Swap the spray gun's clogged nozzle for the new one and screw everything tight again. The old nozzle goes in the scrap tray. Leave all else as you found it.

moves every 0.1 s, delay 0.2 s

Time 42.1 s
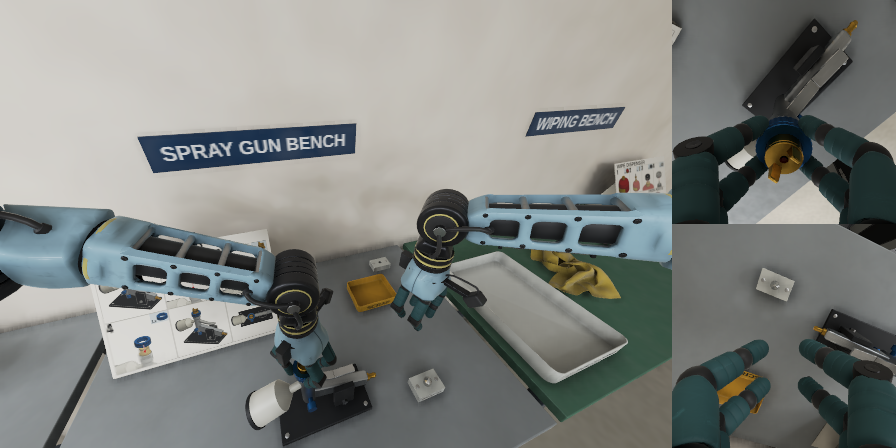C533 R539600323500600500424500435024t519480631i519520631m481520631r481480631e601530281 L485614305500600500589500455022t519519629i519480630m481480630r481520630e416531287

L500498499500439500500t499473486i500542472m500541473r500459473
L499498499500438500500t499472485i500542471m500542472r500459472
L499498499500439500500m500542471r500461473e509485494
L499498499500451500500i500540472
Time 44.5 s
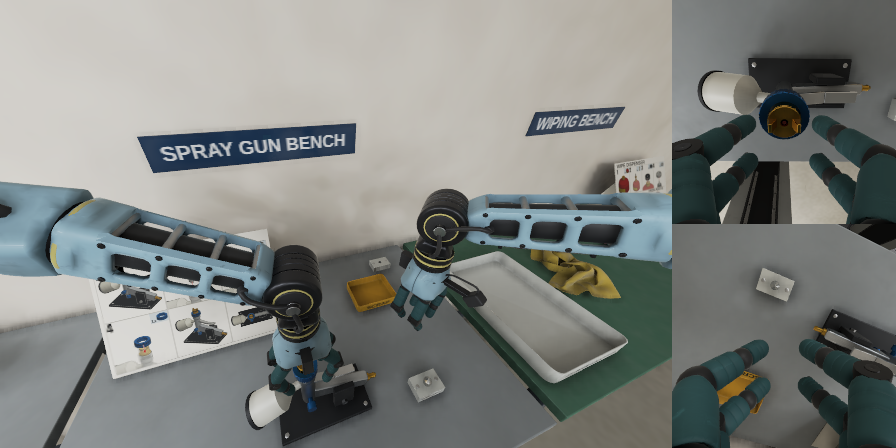C533 R539600323500600500424500435024t519480631i519520631m481520631r481480631e601530281 L486609300500600500595500531045t519530631i519469631m481469631r481531631e418523283

Lt500488500i500512500m500512500r500488500
Lt500488500i500512500m500512500r500488500
Li500511500m500511500r500489500
Lt500492497i500513496m500512496r500488496
Lt500479490i500531484m500528485r500472485
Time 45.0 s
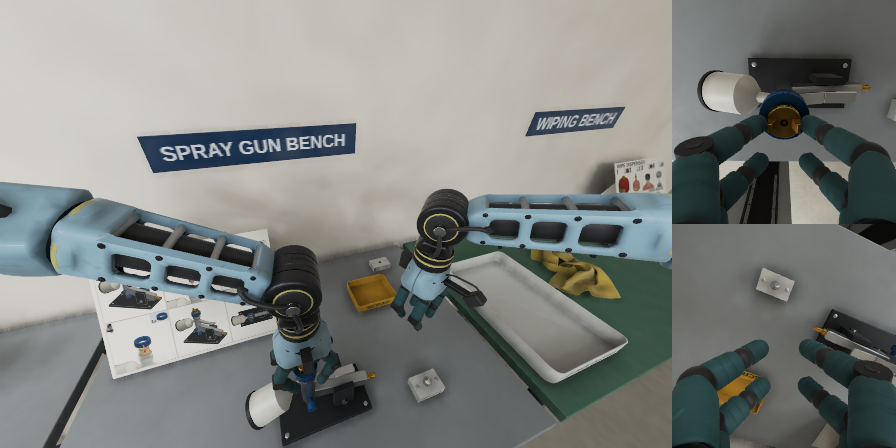C533 R539600323500600500424500435024t519480631i519520631m481520631r481480631e601530281 L486609300500600500595500532025t519520632i519479632m481480631r481520631e418523283

Lt500469482i500545468m500538471r500461471
Lm500530477r500470477
Lt500468482i500545467m500530477r500470477
Li500545466r500470476
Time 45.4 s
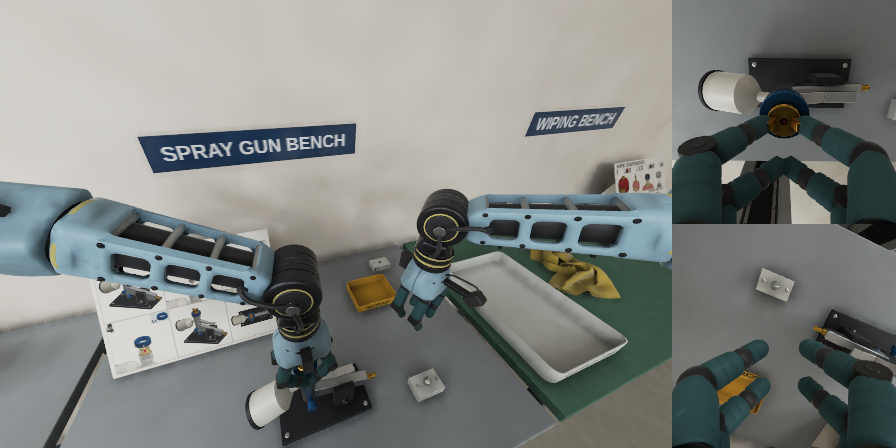C533 R539600323500600500424500435024t519480631i519520631m481520631r481480631e601530281 L486609300500600500595500532018t519517630i519483630m481495625r481505625e418523283

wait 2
L499499499
L500497499
L500496499
L500496499
L499496499
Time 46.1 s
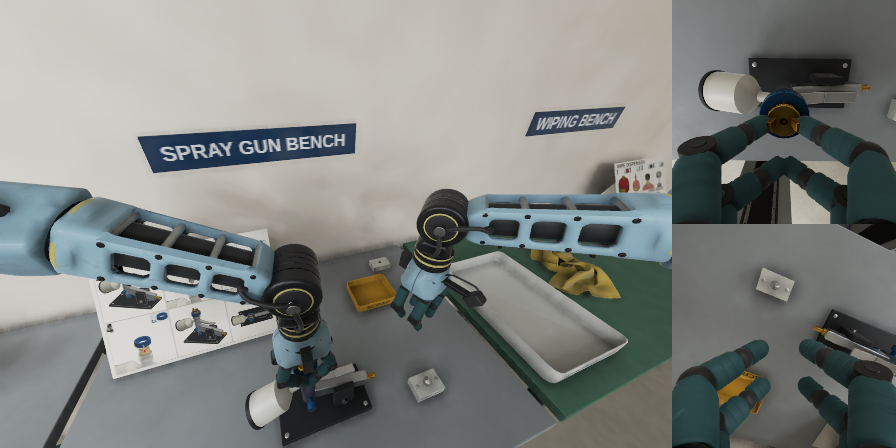C533 R539600323500600500424500435024t519480631i519520631m481520631r481480631e601530281 L486608300500600500595500532018t519517630i519482631m481495625r481505625e418523283

L499496499
hold
L499496499
hold
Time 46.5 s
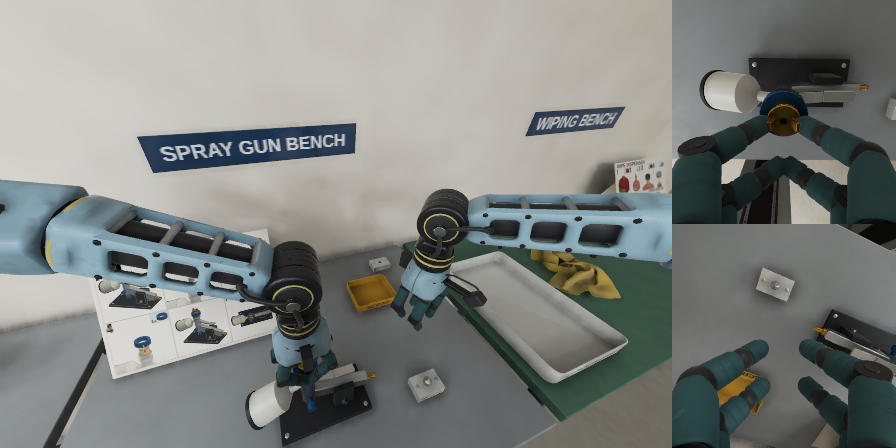C533 R539600323500600500424500435024t519480631i519520631m481520631r481480631e601530281 L486607300500600500595500532018t519517630i519482631m481495625r481505625e418523282

L499494499
L500494498
L500493499
L500489499
